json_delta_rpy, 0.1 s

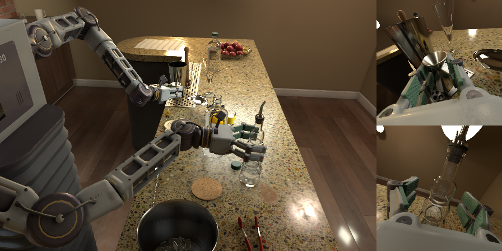R 778 125 162, 99 6 -9, 6 -100 0, 96. L 456 643 81, 50 83 -26, 86 -52 0, 38. Camera 624 -573 644, -7 85 -53, 100 9 1

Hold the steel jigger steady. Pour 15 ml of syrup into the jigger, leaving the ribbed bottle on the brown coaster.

{"right": {"position": {"x": 0.3, "y": 0.2, "z": -13.5}, "grip": 0.82}, "left": {"grip": 0.27}}
